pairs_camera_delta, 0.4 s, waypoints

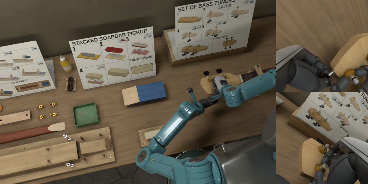R 380 -11 1206, 0 35 94, 6 -93 35, 7, tips 18 31 106, 19 62 108, 6 44 65. L 385 40 1208, 92 -32 20, 9 -33 -94, 0, tips 16 -39 124, 25 -55 125, 6 -54 125. Base. Camera 1273, 0 -36 -93

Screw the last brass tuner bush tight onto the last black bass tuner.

R: rotation rx=+0.2 ry=+0.4 rz=+0.3 grip=+5 thumb thumb_x=-1 thumb_y=-4 thumb_z=+0 index index_x=-1 index_y=+4 index_z=+0 middle middle_x=+0 middle_y=+0 middle_z=+0 | L: position x=+0 y=+0 z=+0 rotation rx=+0.1 ry=+0.0 rz=+0.0 grip=+1 thumb thumb_x=+0 thumb_y=-13 thumb_z=-4 index index_x=-3 index_y=+10 index_z=-4 middle middle_x=+0 middle_y=+5 middle_z=-2 | base forward=+0 left=+0 turn_left=+0.0
